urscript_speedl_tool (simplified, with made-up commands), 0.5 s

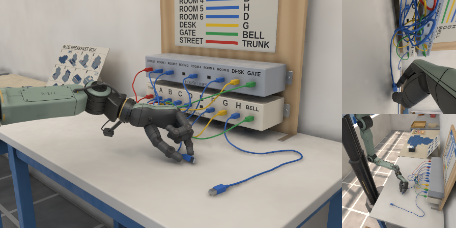R 25 341 845, 54 63 -56, 81 -21 55, 6, tips 20 38 148, 21 74 150, 8 52 89, -13 48 80. Base. Camera 366, 0 27 96, 100 2 0

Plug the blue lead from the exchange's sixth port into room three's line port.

speedl(in_tool([0.007, 0.012, 0.006, -0.02, -0.01, 0.02]), a=5)
rq_move(243)
set_thumb([0.000, 0.000, 0.000])
set_index([0.000, 0.000, 0.000])
set_middle([0.000, 0.000, 0.000])
set_ring([0.000, 0.000, 0.000])
set_base([0.000, 0.000, 0.000])
